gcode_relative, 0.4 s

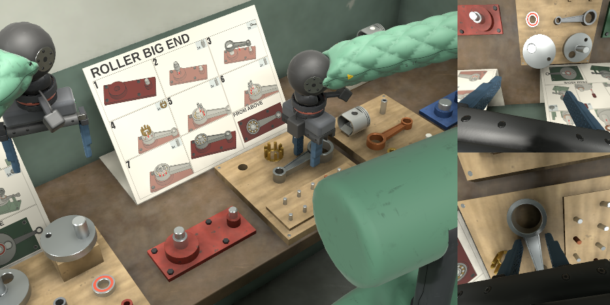R 671 -72 893, 0 0 -100, -94 -35 0, 40. L 629 429 1084, 2 5 -100, -2 100 5, 110. Camera -211 351 1743, 73 -21 -65, -31 -95 -5

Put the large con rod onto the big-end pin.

T1 G91 G1 X1.0 Y0.5 Z-7.1 A0.0 B0.1 C0.0 S0.0
T2 G91 G1 X1.7 Y0.8 Z-1.1
